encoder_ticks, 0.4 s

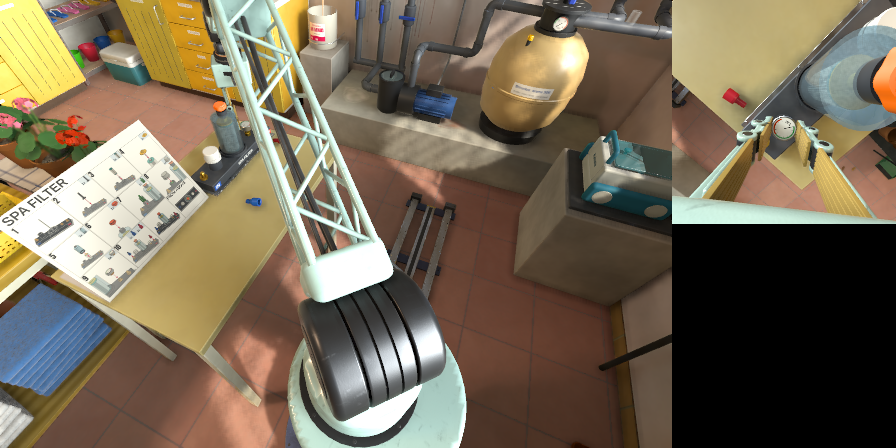R joints 44 65 58 0 57 -171, 768 -716 900, 0 0 -100, 80 60 0, 43. Torso joints 199. Base. Camera 10 141 1623, 25 -57 -78, -92 -40 0
2550,2793,2704,2049,2694,101,43,199,0,0,2048

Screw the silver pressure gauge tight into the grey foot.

2550,2794,2704,2049,2692,343,34,199,0,0,2048
